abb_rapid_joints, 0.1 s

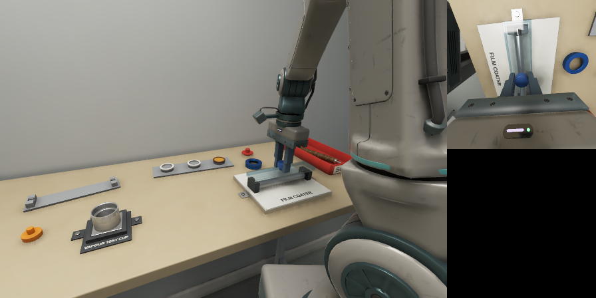R joints 49 11 -41 126 11 47 -121, 79 -369 71, 0 1 -100, 40 -92 0, 26. Torso joints 492. Base. Camera 251 164 339, -1 -92 -38, -100 0 2
MoveAbsJ [49.3,11.2,-41.4,125.8,10.5,46.6,-121.1], vmax, fine, tool0;
g_MoveTo 26.3;
Set_torso [492.3];
Set_base [0.0,0.0,0.0];

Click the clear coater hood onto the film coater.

MoveAbsJ [49.6,11.7,-41.2,126.1,11.0,46.0,-121.6], vmax, fine, tool0;
g_MoveTo 0.3;
Set_base [-0.1,0.0,0.0];
